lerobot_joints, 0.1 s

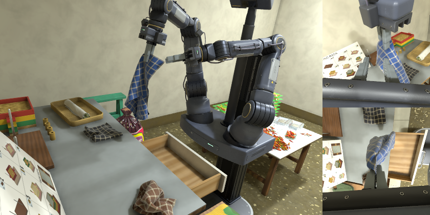R joints -50 19 -26 63 -16 94 105, 467 -119 1202, 25 0 -97, -96 -10 -25, 2. L joints 50 -47 73 117 85 18 -84, 403 -53 1209, 87 -44 -21, -49 -79 -36, 30. Torso joints 444. Base. Camera 997 675 1390, -57 -72 -39, -80 59 7
{"right_j1.pos": -49.5, "right_j2.pos": 19.3, "right_j3.pos": -25.8, "right_j4.pos": 63.2, "right_j5.pos": -15.7, "right_j6.pos": 93.6, "right_j7.pos": 105.4, "right_grip.pos": 2, "left_j1.pos": 50.0, "left_j2.pos": -46.7, "left_j3.pos": 72.8, "left_j4.pos": 117.4, "left_j5.pos": 85.3, "left_j6.pos": 18.1, "left_j7.pos": -84.5, "left_grip.pos": 28, "t1.pos": 444.3, "forward.pos": 0.0, "left.pos": 0.0, "turn_left.pos": 0.0}

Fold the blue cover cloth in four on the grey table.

{"right_j1.pos": -49.5, "right_j2.pos": 19.3, "right_j3.pos": -25.8, "right_j4.pos": 63.3, "right_j5.pos": -15.7, "right_j6.pos": 93.5, "right_j7.pos": 105.5, "right_grip.pos": 0, "left_j1.pos": 49.9, "left_j2.pos": -46.7, "left_j3.pos": 72.8, "left_j4.pos": 117.5, "left_j5.pos": 85.8, "left_j6.pos": 18.1, "left_j7.pos": -85.0, "left_grip.pos": 28, "t1.pos": 444.7, "forward.pos": -0.1, "left.pos": 0.0, "turn_left.pos": 0.0}
